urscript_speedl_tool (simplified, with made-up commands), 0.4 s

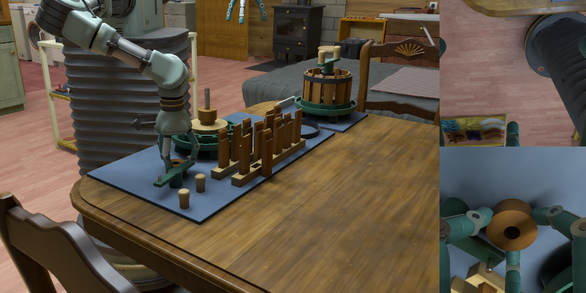R -120 445 997, 0 100 0, 27 0 96, 47, tips 0 -32 146, 26 15 146, -28 17 146. L 97 142 1690, 0 100 0, -20 0 -98, 142, tips 0 82 147, 71 -41 147, -71 -41 147. Base. Camera 1186, 0 37 93, 100 1 0

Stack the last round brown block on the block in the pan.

right: speedl(in_tool([0.018, 0.016, -0.028, 0.00, 0.00, 0.00]), a=5)
right: rq_move(198)
right: set_thumb([0.000, 0.000, 0.000])
right: set_index([0.000, 0.003, 0.000])
right: set_middle([0.000, 0.000, 0.000])
left: speedl(in_tool([0.000, 0.000, 0.000, 0.00, 0.00, 0.00]), a=5)
left: rq_move(0)
left: set_thumb([0.000, 0.000, 0.000])
left: set_index([0.000, 0.000, 0.000])
left: set_middle([0.000, 0.000, 0.000])
set_base([0.000, 0.000, 0.000])
